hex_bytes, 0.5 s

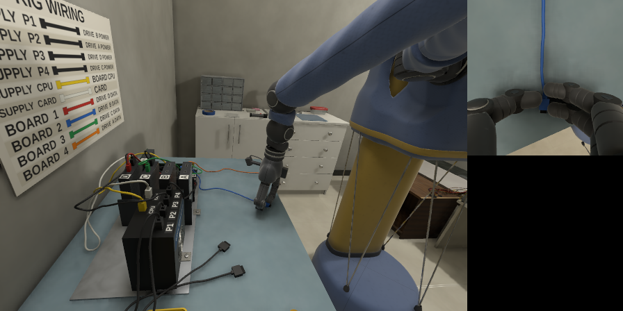R 131 429 575, -5 100 2, 44 1 90, 4, tips 0 -16 158, 15 7 160, -15 15 159. Base. Camera 1231, 3 41 91, 100 -7 0

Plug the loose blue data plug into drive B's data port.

80F8317BA7F97F87C6FFF800800800800800800800800800800800800
